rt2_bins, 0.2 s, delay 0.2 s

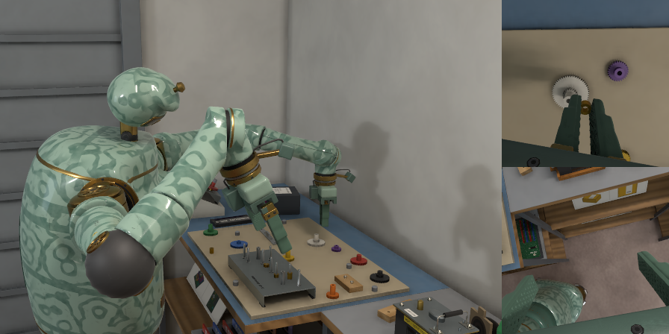R 399 -293 316, 39 14 -91, 34 -94 0, 110. L 588 416 91, 1 1 -100, 11 -99 -1, 11. Base. Camera 361 -1271 680, 0 97 -24, 100 0 0

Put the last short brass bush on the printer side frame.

0 128 128 128 128 128 128 0 100 108 134 127 127 129 255 128 128 128
